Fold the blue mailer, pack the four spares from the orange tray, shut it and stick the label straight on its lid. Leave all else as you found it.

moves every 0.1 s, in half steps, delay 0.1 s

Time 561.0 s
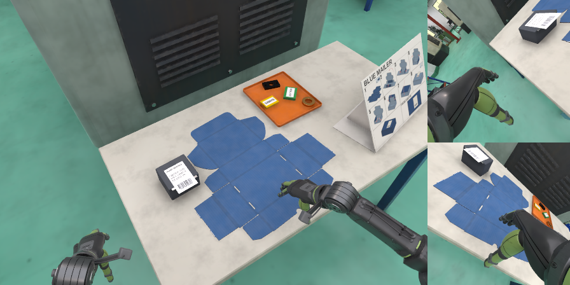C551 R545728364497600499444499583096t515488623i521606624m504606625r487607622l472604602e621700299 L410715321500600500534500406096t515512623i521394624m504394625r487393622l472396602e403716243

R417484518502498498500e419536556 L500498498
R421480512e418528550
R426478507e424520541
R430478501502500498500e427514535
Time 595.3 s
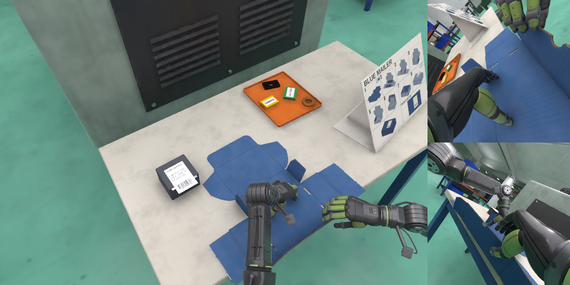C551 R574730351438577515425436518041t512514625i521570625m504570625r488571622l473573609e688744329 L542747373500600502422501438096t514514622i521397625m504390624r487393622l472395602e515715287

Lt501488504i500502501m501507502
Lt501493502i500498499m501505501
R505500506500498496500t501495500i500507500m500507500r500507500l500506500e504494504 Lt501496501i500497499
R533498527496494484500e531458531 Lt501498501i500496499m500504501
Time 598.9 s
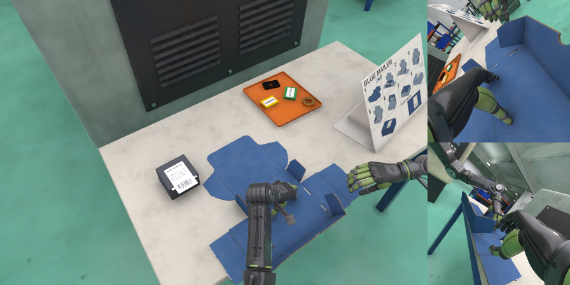C551 R601731377437577494423437493045t515517624i521577625m504577625r488577622l473579609e700733332 L542747372501600502422502438096t514512623i521398625m503392624r487393622l472395602e515715287

R537592507498506518500
R515560505
R502522500
hold
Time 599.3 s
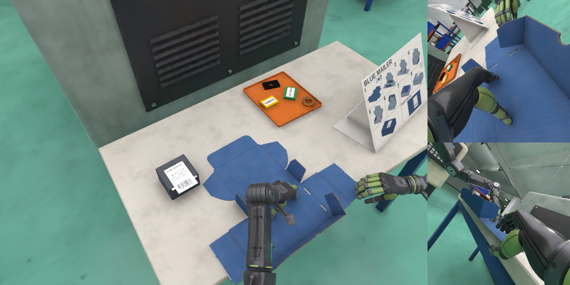C551 R613748379425567497433425497045t515517624i521577625m504577625r488577622l473579609e698742320 L542747372501600502422502438096t514512623i521398625m503392624r487393622l472395602e515715286

R498500498
R496500502
R485500515
R476498526
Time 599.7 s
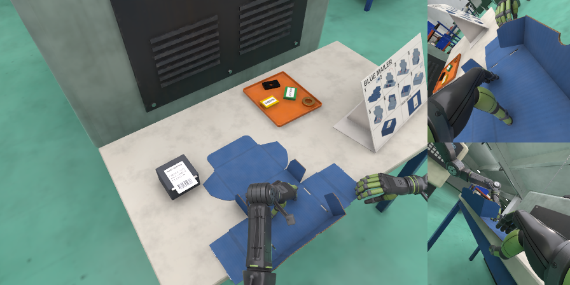C551 R612748379426567497433426497045t515517624i521577625m504577625r488577622l473579609e698742320 L542747372500600502422502438096t514512623i521398625m503392624r487393622l472395602e515715287

R473498529
R474494527
R483470516
R491444507
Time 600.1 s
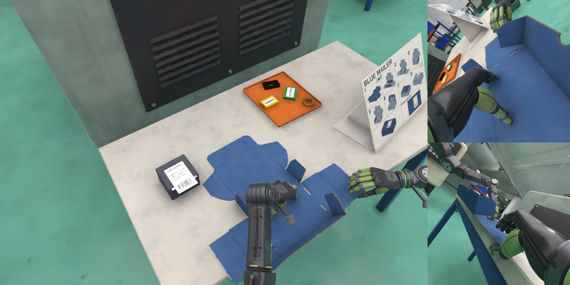C551 R607747385426567496433426497045t515517624i521577625m504577625r488577622l473579609e693742326 L542747372501600502422502438096t514512623i521398625m504392624r487393622l472395602e515715287

R488422505500496500500
R478414506500492500500t499500500
R462414498502490496500
R447416487501490492500
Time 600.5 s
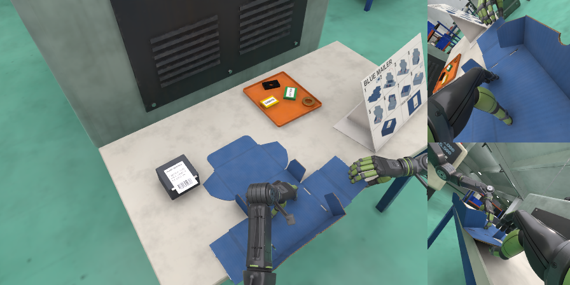C551 R604731386426567494433426495046t515516624i521577625m504577625r488577622l473579609e693738332 L542747372500600502422502438096t514512623i521398625m503393624r487393622l472395602e515715287

R440420480501490490500
R435428474503488488500e473460559
R426440465503488486500t499503500e463460558
R418452458502488484500
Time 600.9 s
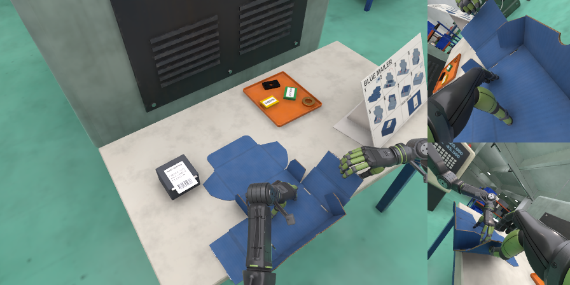C551 R593717382432573489428431488047t515515625i521577625m504577625r488577622l473579609e688730345 L542747372501600502422502438096t514512623i521398625m504392624r487393622l472395602e515715287

R413468452504490484500
R413482450504492484500
R414494446503494486500t500502499
R427498455503494486500
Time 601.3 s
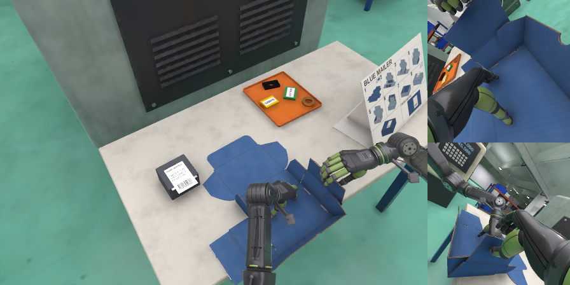C551 R574710371444582486420443480046t514516625i521577625m504577625r488577622l473579609e676724355 L542747373501600502422502438096t514512623i521398625m504392624r487393622l472395602e515715287

R479494494504496484500t501502499
R529484531506496481500
R534464539508494477500t501502500
R511446533509492473500
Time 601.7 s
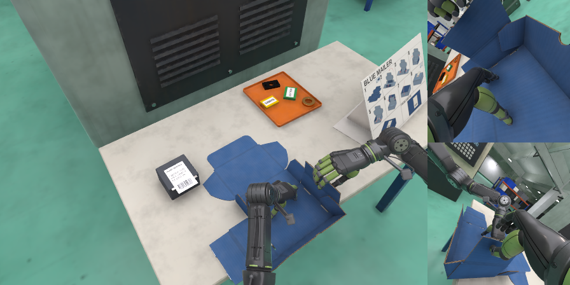C551 R571709371455588487415453476045t515517624i521577625m504577625r488577622l473579609e669718360 L542747373501600502422502438096t514512623i521398625m504392624r487393622l472395602e515715287

R489440529509490471500t501501501
R475446533509488473500
R456466544510484475500t500499500
R446484549510484479500
